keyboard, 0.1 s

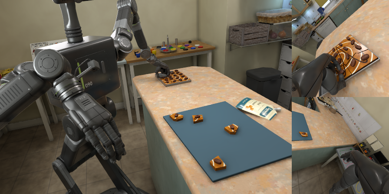R -139 325 447, 0 100 0, 79 0 -61, 96, tips 15 -12 123, 21 106 124, 4 106 125, -13 107 122, -28 104 102. L 67 532 1433, 0 100 0, -97 0 -25, 5, tips 18 -31 107, 19 -59 109, 7 -45 63, -10 -43 56, -22 -42 51. Base. Camera 1458, -4 42 91, 99 10 0

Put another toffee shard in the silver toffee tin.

L> r4 z6 thumb 0 3 0 index -1 -5 -1 middle 0 1 2 ring 0 0 2 little 0 1 1
